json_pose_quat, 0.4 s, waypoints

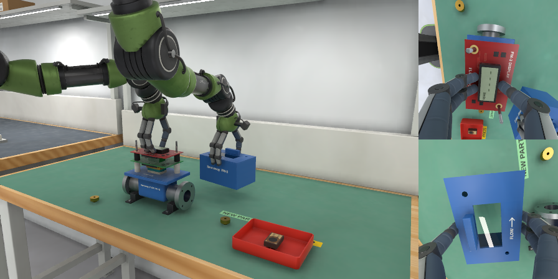R 648 -233 133, 0 0 -100, -96 29 0, 97, tips 0 -56 145, 12 58 147, -12 58 147. L 494 -59 182, 0 0 -100, 99 -12 0, 34, tips 0 26 145, 12 -25 146, -12 -25 146. Base. Camera -292 -606 404, 89 42 -21, 42 -91 0
{"right": {"position": [0.648, -0.233, 0.133], "rotation": [0.001, -0.596, 0.803, -0.002], "gripper": 0.097, "thumb": [0.000, -0.056, 0.145], "index": [0.012, 0.058, 0.147], "middle": [-0.012, 0.058, 0.147]}, "left": {"position": [0.494, -0.059, 0.182], "rotation": [0.000, 0.750, 0.662, -0.001], "gripper": 0.034, "thumb": [0.000, 0.026, 0.145], "index": [0.012, -0.025, 0.146], "middle": [-0.012, -0.025, 0.146]}, "base": [0.000, 0.000, 0.000]}

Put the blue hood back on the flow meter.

{"right": {"position": [0.619, -0.201, 0.243], "rotation": [0.002, -0.609, 0.793, -0.002], "gripper": 0.082, "thumb": [0.000, -0.039, 0.146], "index": [0.012, 0.043, 0.148], "middle": [-0.012, 0.045, 0.148]}, "left": {"position": [0.488, -0.045, 0.236], "rotation": [0.000, 0.746, 0.666, -0.002], "gripper": 0.046, "thumb": [0.000, 0.032, 0.145], "index": [0.012, -0.031, 0.146], "middle": [-0.012, -0.031, 0.146]}}
